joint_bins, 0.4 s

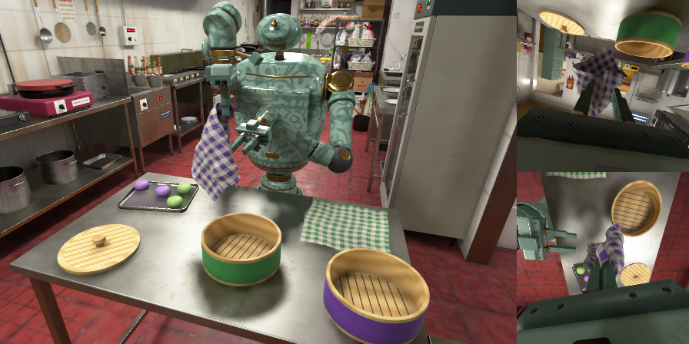R joints 124 -14 -101 15 165 -137 160, 605 -24 360, 0 2 -100, 98 22 1, 2. L joints 56 12 -69 125 18 -112 97, 510 -23 219, 95 -20 -25, 20 98 1, 34. Torso joints 275. Base. Camera 1354 280 554, -87 -25 -42, -28 96 1

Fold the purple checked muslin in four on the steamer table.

127 127 128 126 128 127 127 13 139 135 108 96 92 167 146 78 128 128 128 128
